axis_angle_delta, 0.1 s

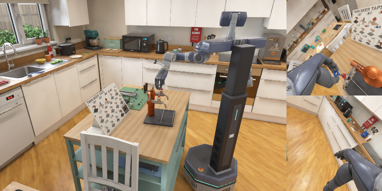R 330 -405 255, 0 0 -100, 100 0 0, 96, tips 15 -12 123, 21 106 124, 4 106 125, -13 107 122, -28 104 102. L 53 589 311, -1 -2 -100, 59 -81 1, 13, tips 14 -29 125, 24 -56 126, 6 -57 126, -10 -43 56, -22 -42 51. Base. Camera -1194 1184 877, 85 -32 -42, -35 -94 0

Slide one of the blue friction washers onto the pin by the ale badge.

right position: 0.0 0.0 0.0
left position: 0.2 0.2 -0.4; rotation: -0.52 0.85 0.00 5.8; gripper: 0.0; thumb: 0.1 -1.0 -0.3; index: -0.1 0.4 -0.1; middle: -0.1 0.7 -0.3; ring: -0.1 0.0 -0.1; little: 0.0 0.0 0.0
base: 0.0 0.0 0.0
